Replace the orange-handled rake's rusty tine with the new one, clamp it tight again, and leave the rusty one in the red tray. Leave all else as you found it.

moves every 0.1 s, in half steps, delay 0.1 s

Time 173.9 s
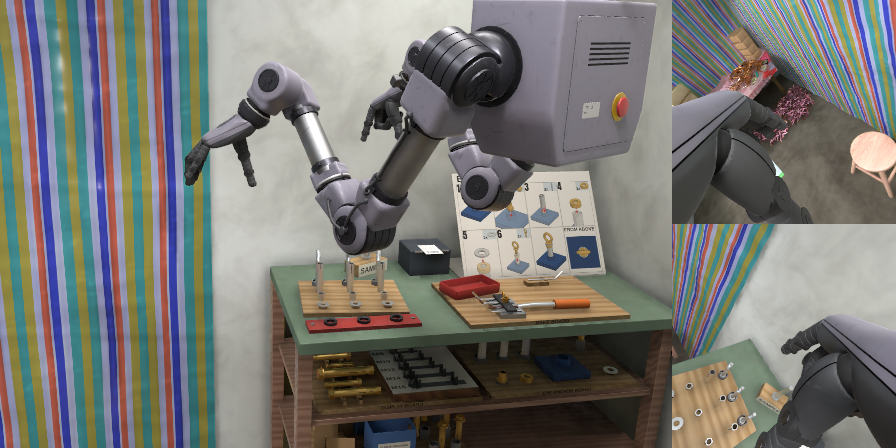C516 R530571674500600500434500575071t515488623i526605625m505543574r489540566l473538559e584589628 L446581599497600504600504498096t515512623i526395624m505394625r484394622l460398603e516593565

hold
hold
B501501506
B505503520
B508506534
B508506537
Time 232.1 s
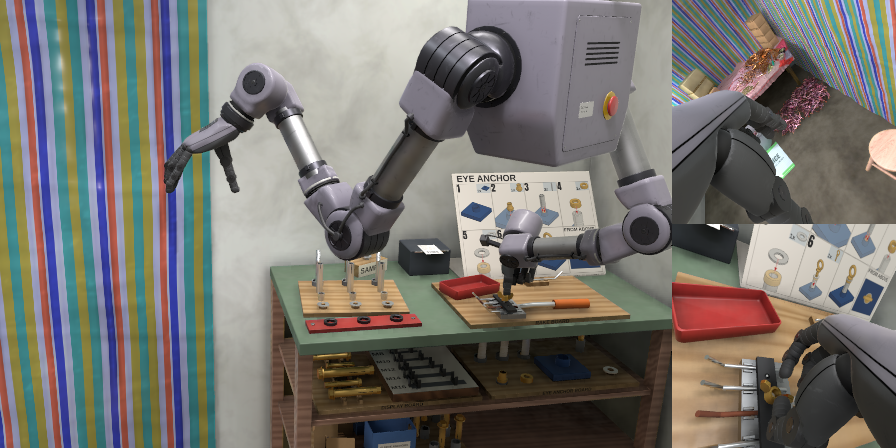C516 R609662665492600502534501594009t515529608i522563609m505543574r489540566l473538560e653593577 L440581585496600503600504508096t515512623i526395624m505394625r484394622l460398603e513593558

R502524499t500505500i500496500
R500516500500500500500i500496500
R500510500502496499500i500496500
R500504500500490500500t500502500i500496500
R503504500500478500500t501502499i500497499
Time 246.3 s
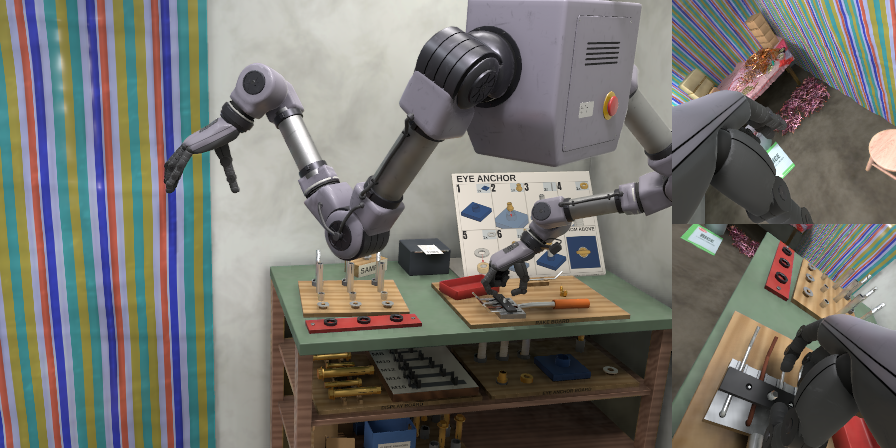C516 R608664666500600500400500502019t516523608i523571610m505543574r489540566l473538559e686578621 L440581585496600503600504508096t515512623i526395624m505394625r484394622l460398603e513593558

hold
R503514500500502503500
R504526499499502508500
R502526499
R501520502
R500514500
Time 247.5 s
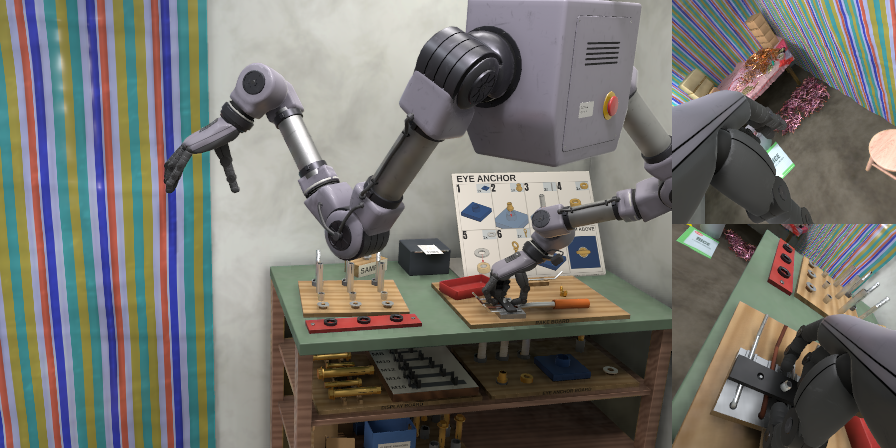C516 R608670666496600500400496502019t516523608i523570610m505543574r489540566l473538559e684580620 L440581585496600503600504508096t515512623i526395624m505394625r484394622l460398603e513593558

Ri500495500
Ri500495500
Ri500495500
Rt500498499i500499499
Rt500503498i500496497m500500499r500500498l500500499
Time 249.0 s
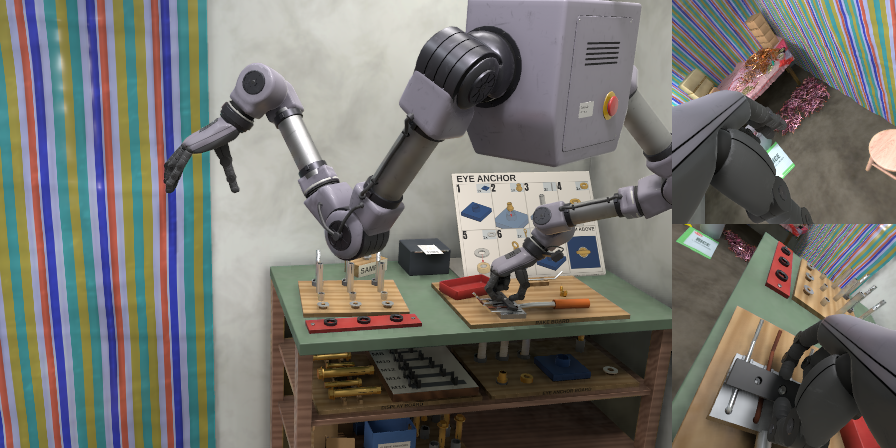C516 R608668666496600500400496502008t515528609i522560608m505544566r488541558l473538553e686579621 L440581585496600503600504508096t515512623i526395624m505394625r484394622l460398603e513593558

R499494498
Rt503512494m500501499r500501499l500501499
hold
R501498502500502500500
R504494505500510500500
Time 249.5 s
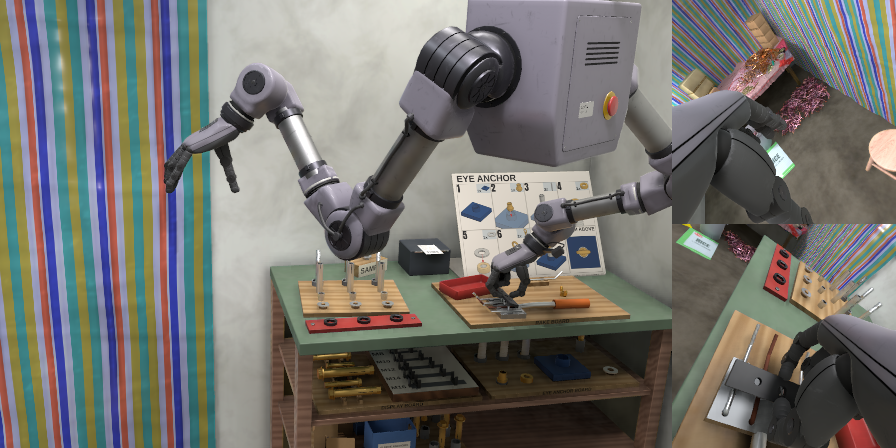C516 R608666666496600500400496502008t515528609i522559609m505544563r488542556l472540551e687577622 L440581585496600503600504508096t515512623i526395624m505394625r484394622l460398603e513593558

R508488509500520500500
R515488516500528500500
R522490524500534500500
R528492531500536500500
R533494537500536500500
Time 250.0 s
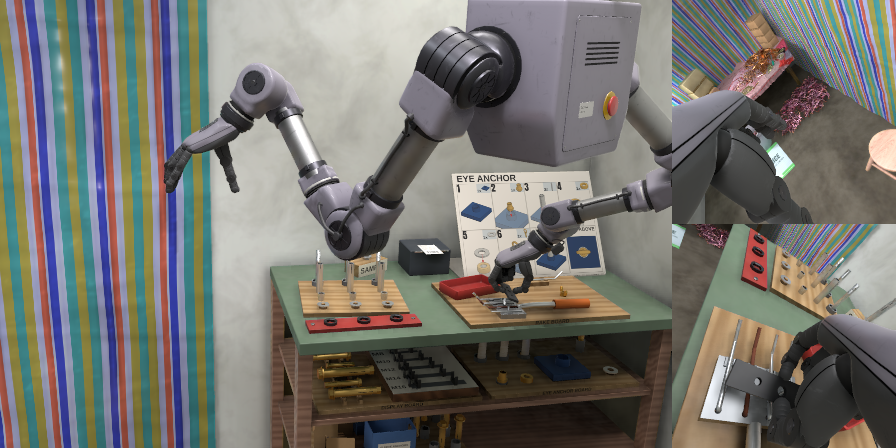C516 R611663669496600500403497522008t515528609i522559609m505545563r488542556l472540551e690574621 L440581585496600503600503508096t515512623i526395624m505394625r484394622l460398603e513593558

R536496541502534499500
R537498542502534499500
R538504544502536499500
R538508544503536500500
R537512542501536502500
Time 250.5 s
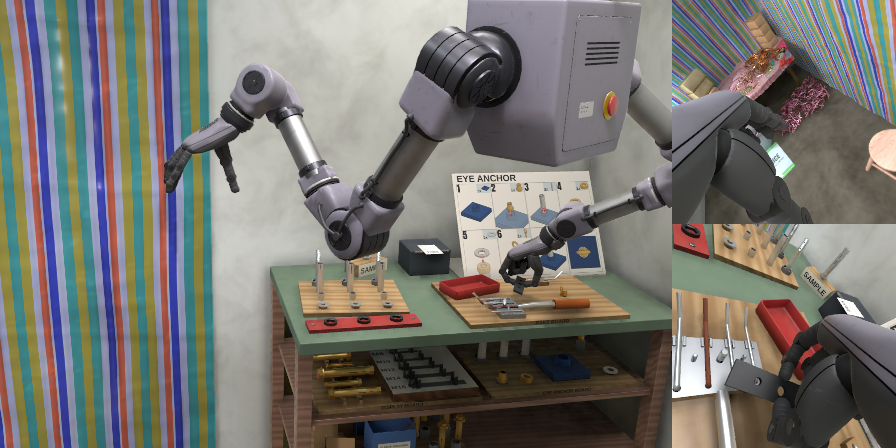C516 R621663680497600501415497552008t515528609i522559609m505545563r488542556l472540551e693570622 L440581585496600503600503508096t515512623i526395624m505394625r484394622l460398603e513593558

R534516539500536500500
R529522536502536499500
R523528528502534499500
R516534520502532499500
R511536514500528500500
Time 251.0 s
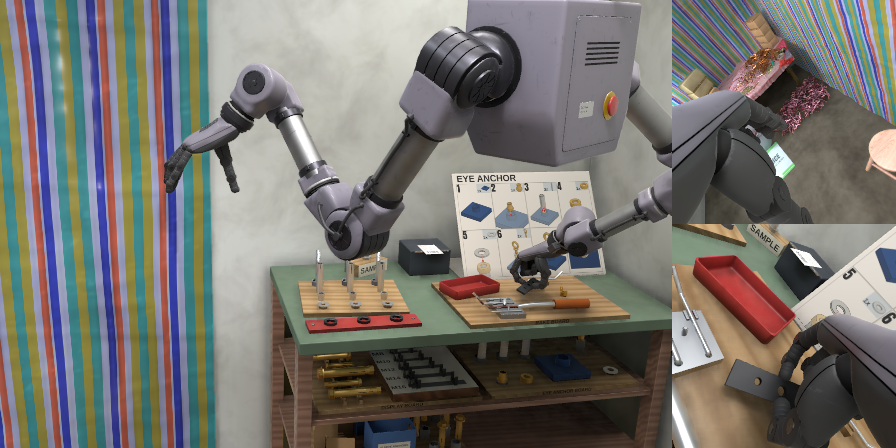C516 R629668690497600502436497577008t515528609i522559609m505545563r488542556l472540551e690574620 L440581585496600503600504508096t515512623i526395624m505394625r484394622l460398603e513593558

R504528505500516500500
R501518502t503513493i499493497r500501500
R501508502
R500508500t502509496i499495498
Rt501503499i500497499
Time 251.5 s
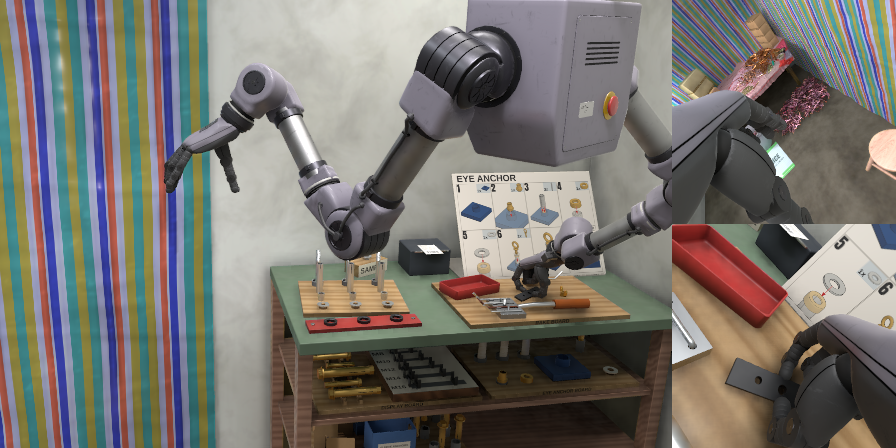C516 R631673692498600502446497584009t515529608i522560609m505545563r488543556l472540551e685580617 L440581585496600503600504508096t515512623i526395624m505394625r484394622l460398603e513593558

Rt500499501i500498499r500499500
Ri500499499
Rt500498501i500499499
Rt500498501i500500499
Rt500495501i500501499
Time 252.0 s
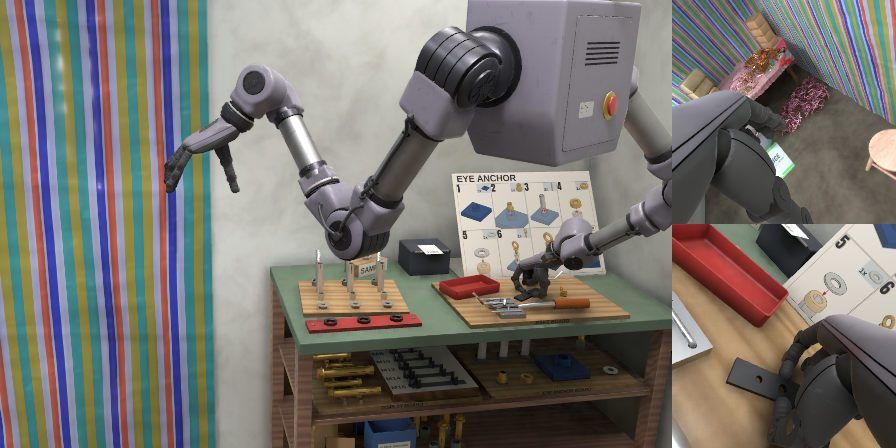C516 R630674692498600502446497584010t515528608i522562610m505545563r488542556l472540551e684580617 L440581585496600503600504508096t515512623i526395624m505394625r484394622l460398603e513593558

Rt501492501i501507499m500499503r500499503l500499502
Rt501491502i501510500m500500506r500499505l500499504
Rt501493501i501507501m500500506r500498506l500499505
R502502499i500502500m500500506r500499506l500499505
Rm500499505r500499505l500499504
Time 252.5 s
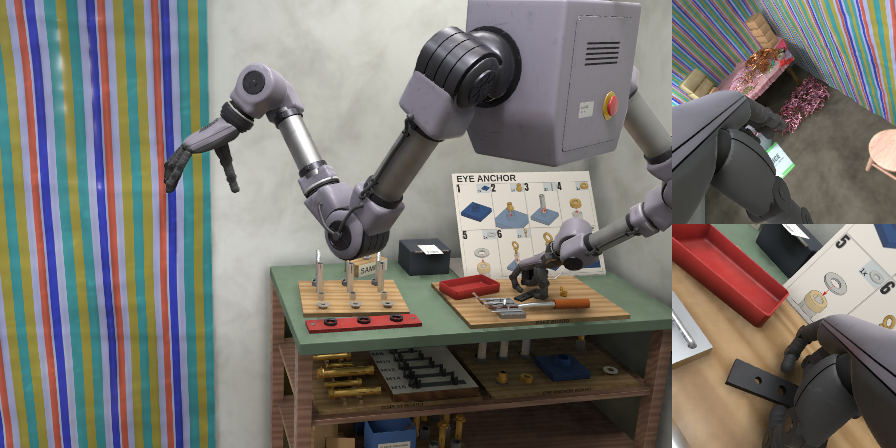C516 R630674692498600502446497584023t516520609i523571609m505544568r489541561l473539555e684581617 L440581585496600503600504508096t515512623i526395624m505394625r484394622l460398603e513593558

Ri500499500r500500503
Rm500500502
Rt500499501l500500501
R502500499
R502490499
R500478497500502500500t500501500i500498500r500500501
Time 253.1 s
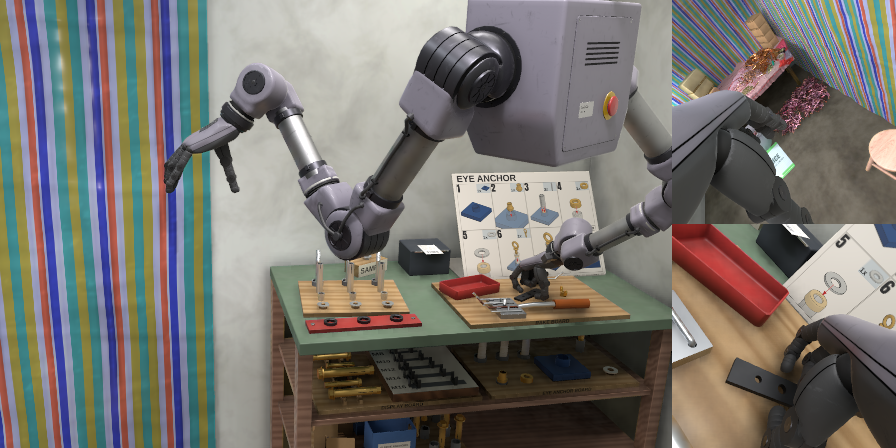C516 R631674692498600502446497584023t516519609i523570610m505544574r489540565l473538560e685580617 L440581585496600503600504508096t515512623i526395624m505394625r484394622l460398603e513593558

R494466492500512500500t500506500i500495500
R489460483499520498500t499509499i499492500
R481464467499528498500t499511500i499490500
R473470455500534500500t500509500i500495500
R466480443498536501500i500496500
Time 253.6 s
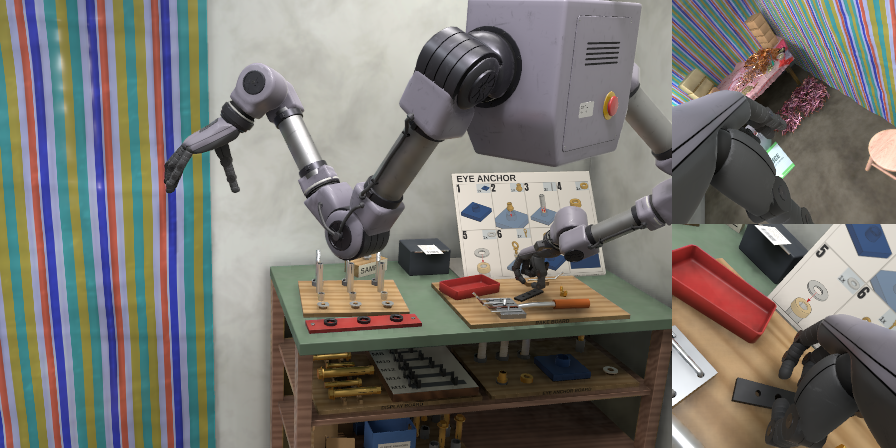C516 R628665686499600502461498592008t515529609i522560610m505544574r489540566l473538560e688577614 L440581585496600503600503508096t515512623i526395624m505394625r484394622l460398603e513593558

R463488439497534500500t500501500i500499500
R461496434499534498500t500496499i499495499r500500499l500500499
R462502435499534498500t500497500i500499500l500499500
R465506441497534500500t500502500l500499500
R469510450497534500500t500503500i500500499l500500501
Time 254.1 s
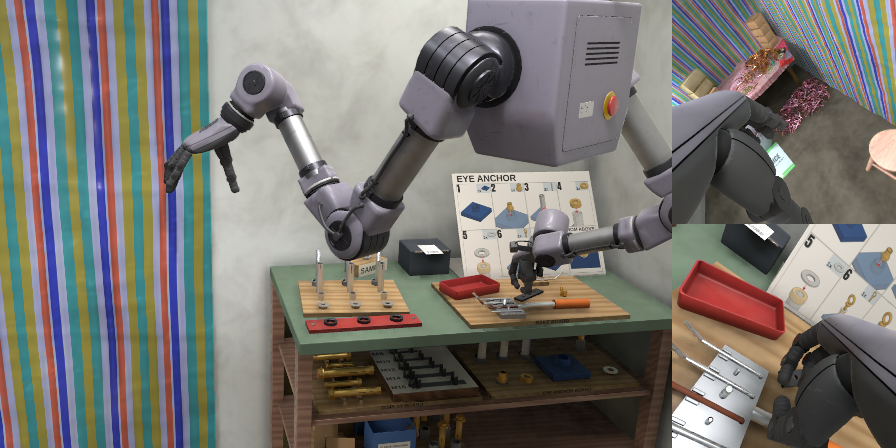C516 R618663670500600501493499600005t515530609i522557609m505544574r489540566l473537559e674586590 L440581585496600503600504508096t515512623i526395624m505394625r484394622l460398603e513593558

R477516462497532500500t501506498i500496498m500500498r500500499l500501498
R485518476498528501500t500503500i500501501m500500501r500500501l500501500
R494512489500516500500i500502501m500500501r500500501
hold
R500500500
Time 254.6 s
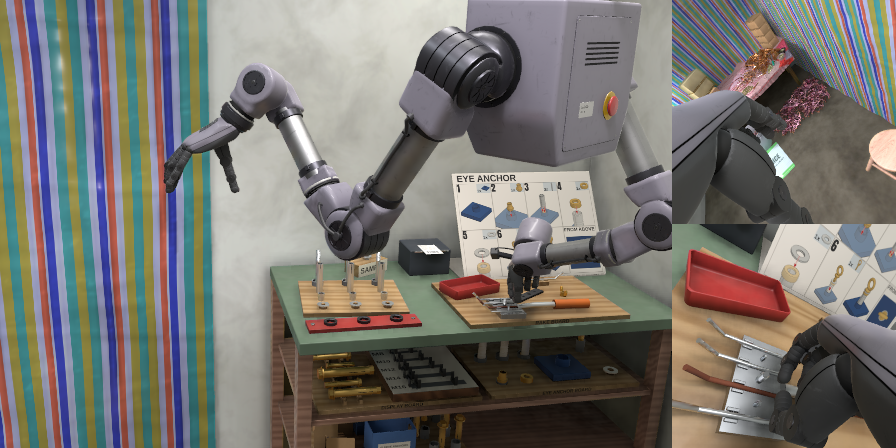C516 R614666662500600500515500599001t516535608i522557609m505544574r489540566l473538559e659591578 L440581585496600503600504508096t515512623i526395624m505394625r484394622l460398603e513593558

hold
R500502500500500500500
R502512499506500501500
R500522497508500501500
R501522494506500501500
R499518498
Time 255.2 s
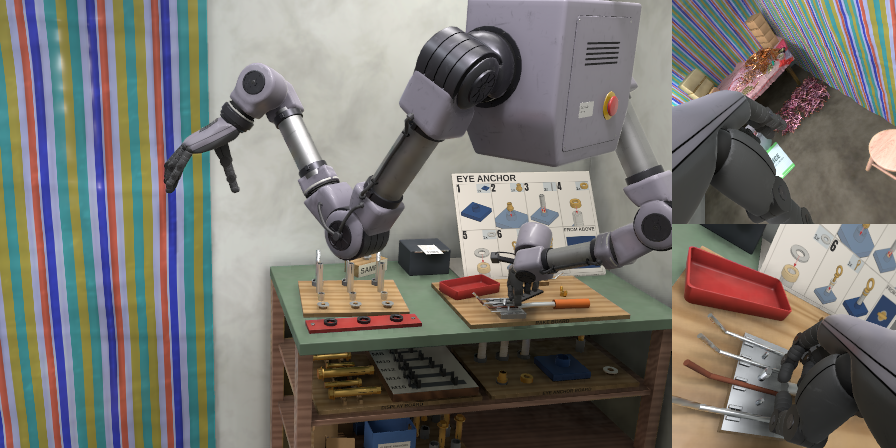C516 R614669662500600503515497599001t515535609i522558609m505544574r489540566l473538560e658591577 L440581585496600503600504508096t515512623i526395624m505394625r484394622l460398603e513593558

R500512500
R501506502
hold
hold
hold
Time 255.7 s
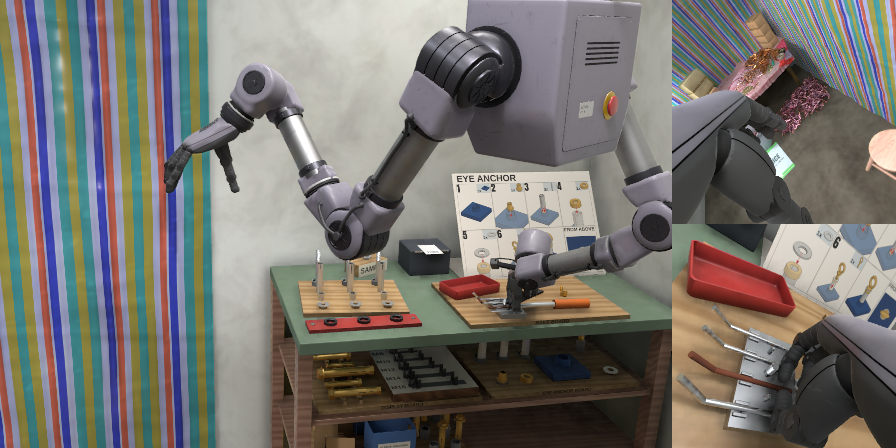C516 R614671662500600504515496599000t516536608i522558609m505544574r489540566l473538560e658591578 L440581585496600503600504508096t515512623i526395624m505394625r484394622l460398603e513593558

Rt500503500i500497500
Rt500504500i500495500
hold
Rt500503501i500495500
Rt500499500i500499499
Rt500501499i500497498m500500499r500500499l500500499
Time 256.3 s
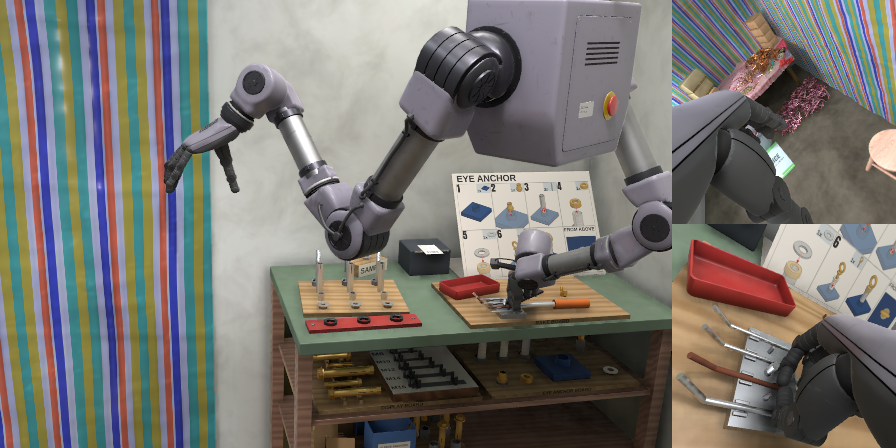C516 R614671662500600504515496599000t516539608i521554610m505544574r489540566l473538560e658591578 L440581585496600503600504508096t515512623i526395624m505394625r484394622l460398603e513593558

Rt501504497i500495496m500500497r500500497l500500497
Rt501505497
Rm500500497r500500497l500500498
Rt501506498i500494497m500500497r500500497l500500498
R500502500m500500497r500500497l500500498
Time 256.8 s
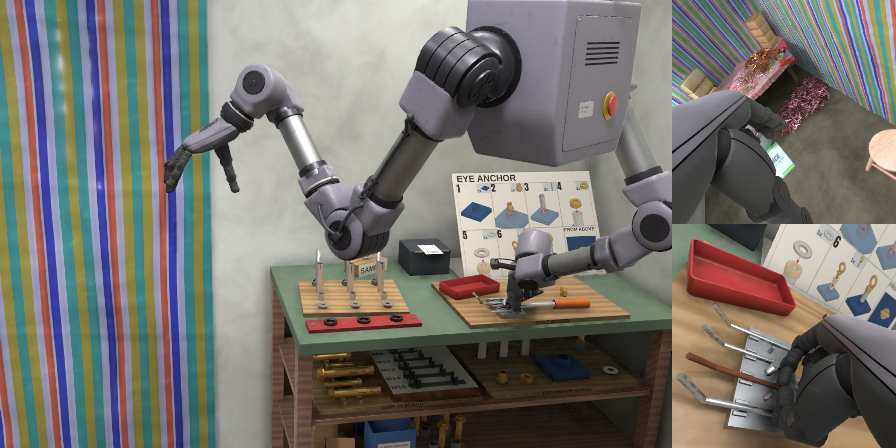C516 R614671662500600504515496599000t516539607i521553609m505544571r489540563l473538557e658591578 L440581585496600503600504508096t515512623i526395624m505394625r484394622l460398603e513593558

Rm500500497r500500497l500500498
hold
Rm500500497r500501497l500501498
R500500500
R500496500m500500497r500501498l500501498
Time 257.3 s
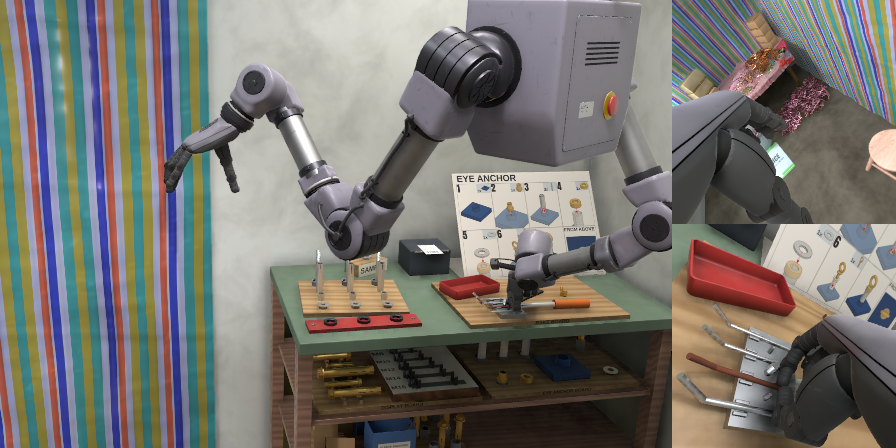C516 R614671662500600504515496599000t516539608i521553610m505544566r488541558l473539553e658591578 L440581585496600503600504508096t515512623i526395624m505394625r484394622l460398603e513593558

R500490500
R500484500m500501498r500501499l500501498
R500472503500498500500
R496456508
R491458523500498497500
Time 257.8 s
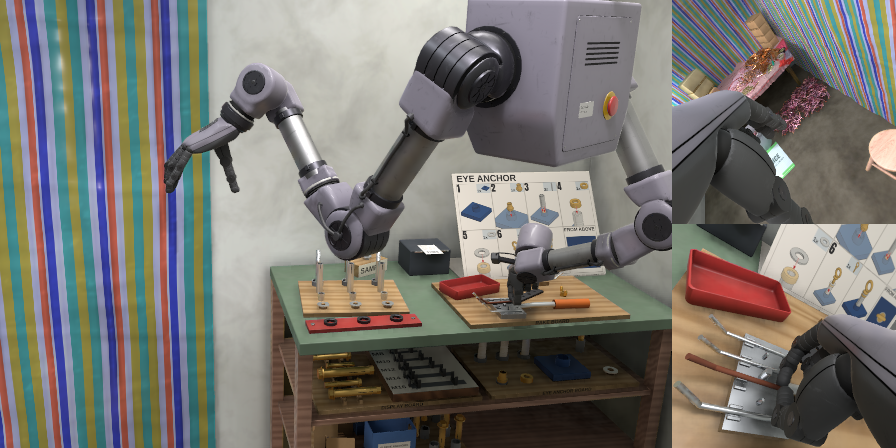C516 R614666663500600504515496599000t516539608i521553610m505545563r488542556l472540551e658591577 L440581585496600503600504508096t515512623i526395624m505394625r484394622l460398603e513593558

R483478540499496496500
R477494555499496496500
R477500563499496496500
R473500571498496494500
R471500572501496494500
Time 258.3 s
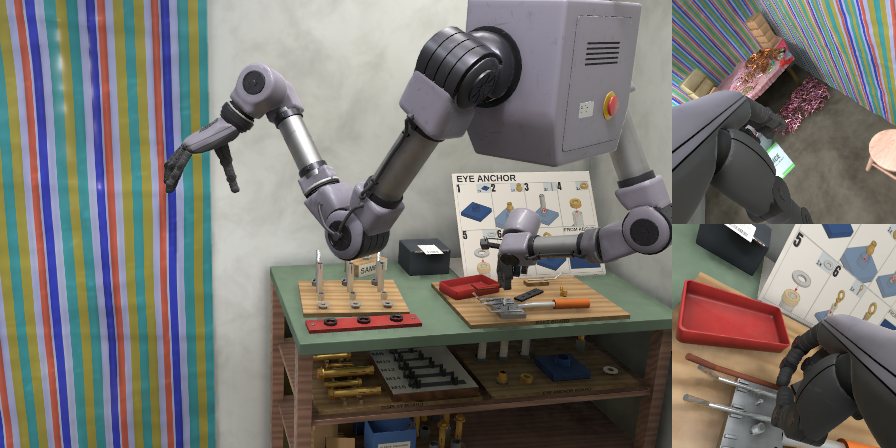C516 R609662675503600503511497599000t516539608i521553610m505545563r488542556l472540551e656595586 L440581585496600503600504508096t515512623i526395624m505394625r484394622l460398603e513593558

R472500570501496494500
R473500571499496496500
R473498568499496496500
R477498557499496496500
R483506542499496496500
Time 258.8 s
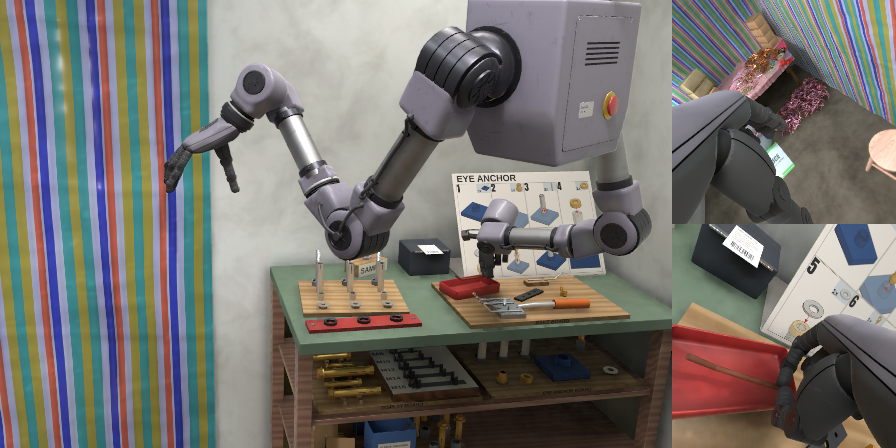C516 R602662694508600502507497600000t516539608i521553610m505545563r488542556l472540551e649602604 L440581585496600503600504508096t515512623i526395624m505394625r484394622l460398603e513593558

R489516524499496496500
R495518509
hold
hold
hold
